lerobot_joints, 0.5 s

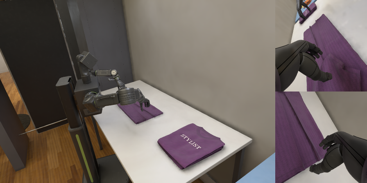R joints 116 46 -126 126 -113 35 -135, 446 -81 108, 1 1 -100, 67 74 1, 56, tips 13 5 105, 18 74 105, 3 74 105, -11 74 102, -22 74 92. L joints 87 107 -92 127 118 -62 -57, 317 349 111, 0 0 -100, -38 93 0, 55, tips 13 -7 105, 18 -76 106, 4 -73 105, -11 -74 102, -24 -76 91. Torso joints 652. Base. Camera 192 -1273 804, 17 90 -41, 96 -23 -12
{"right_j1.pos": 116.1, "right_j2.pos": 45.5, "right_j3.pos": -126.1, "right_j4.pos": 126.5, "right_j5.pos": -113.4, "right_j6.pos": 34.7, "right_j7.pos": -134.7, "right_grip.pos": 69, "right_thumb_x.pos": 13.0, "right_thumb_y.pos": 5.1, "right_thumb_z.pos": 104.9, "right_index_x.pos": 18.0, "right_index_y.pos": 73.6, "right_index_z.pos": 105.4, "right_middle_x.pos": 3.4, "right_middle_y.pos": 73.7, "right_middle_z.pos": 105.4, "right_ring_x.pos": -10.6, "right_ring_y.pos": 73.9, "right_ring_z.pos": 102.2, "right_little_x.pos": -22.5, "right_little_y.pos": 73.8, "right_little_z.pos": 92.0, "left_j1.pos": 86.5, "left_j2.pos": 107.0, "left_j3.pos": -92.1, "left_j4.pos": 126.6, "left_j5.pos": 117.9, "left_j6.pos": -62.1, "left_j7.pos": -57.1, "left_grip.pos": 68, "left_thumb_x.pos": 12.6, "left_thumb_y.pos": -7.2, "left_thumb_z.pos": 104.9, "left_index_x.pos": 17.6, "left_index_y.pos": -76.0, "left_index_z.pos": 105.6, "left_middle_x.pos": 3.5, "left_middle_y.pos": -72.8, "left_middle_z.pos": 105.4, "left_ring_x.pos": -10.7, "left_ring_y.pos": -74.3, "left_ring_z.pos": 102.3, "left_little_x.pos": -23.5, "left_little_y.pos": -76.0, "left_little_z.pos": 91.4, "t1.pos": 652.0, "forward.pos": 0.0, "left.pos": 0.0, "turn_left.pos": 0.0}

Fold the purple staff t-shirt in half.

{"right_j1.pos": 112.7, "right_j2.pos": 55.9, "right_j3.pos": -128.4, "right_j4.pos": 134.4, "right_j5.pos": -117.2, "right_j6.pos": 30.9, "right_j7.pos": -146.1, "right_grip.pos": 70, "right_thumb_x.pos": 13.0, "right_thumb_y.pos": 5.0, "right_thumb_z.pos": 104.9, "right_index_x.pos": 17.9, "right_index_y.pos": 73.8, "right_index_z.pos": 105.4, "right_middle_x.pos": 3.5, "right_middle_y.pos": 73.9, "right_middle_z.pos": 105.4, "right_ring_x.pos": -10.6, "right_ring_y.pos": 74.1, "right_ring_z.pos": 102.2, "right_little_x.pos": -22.7, "right_little_y.pos": 75.9, "right_little_z.pos": 92.0, "left_j1.pos": 85.3, "left_j2.pos": 84.3, "left_j3.pos": -89.1, "left_j4.pos": 127.3, "left_j5.pos": 101.5, "left_j6.pos": -52.4, "left_j7.pos": -24.5, "left_grip.pos": 70, "left_thumb_x.pos": 12.6, "left_thumb_y.pos": -5.0, "left_thumb_z.pos": 104.9, "left_index_x.pos": 17.6, "left_index_y.pos": -73.7, "left_index_z.pos": 105.6, "left_middle_x.pos": 3.5, "left_middle_y.pos": -73.8, "left_middle_z.pos": 105.4, "left_ring_x.pos": -10.7, "left_ring_y.pos": -74.1, "left_ring_z.pos": 102.3, "left_little_x.pos": -23.5, "left_little_y.pos": -76.0, "left_little_z.pos": 91.8, "t1.pos": 652.0, "forward.pos": 0.0, "left.pos": 0.1, "turn_left.pos": 0.0}
